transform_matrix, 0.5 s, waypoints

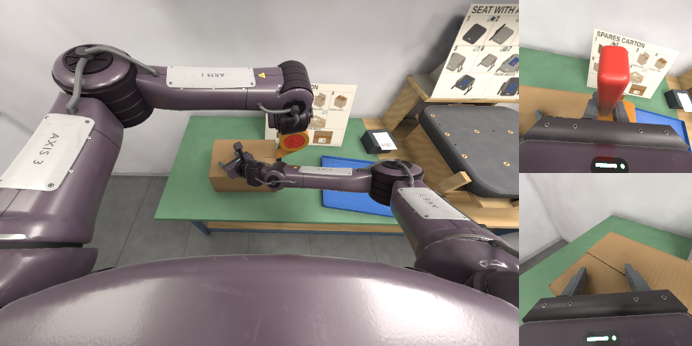R 562 126 909, 66 55 -50, 65 -76 1, 70. L 592 -92 1098, 77 -9 -64, -1 -99 13, 22. Base. Head 0 57. Camera 125 -2 1488, 54 0 -84, 0 -100 0
right matrix: 0.374 0.647 0.664 0.562 0.334 -0.762 0.554 0.126 0.865 0.015 -0.501 0.909; gripper: 0.070
left matrix: 0.643 -0.012 0.766 0.592 0.089 -0.992 -0.090 -0.092 0.761 0.126 -0.637 1.098; gripper: 0.022
base: 0.000 0.000 0.000
head: -0.001 1.000

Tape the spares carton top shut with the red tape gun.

right matrix: 0.374 0.651 0.661 0.543 0.366 -0.758 0.540 0.125 0.852 0.040 -0.522 0.898; gripper: 0.030
left matrix: 0.647 -0.009 0.762 0.594 0.293 -0.920 -0.260 0.023 0.704 0.391 -0.593 1.091; gripper: 0.000
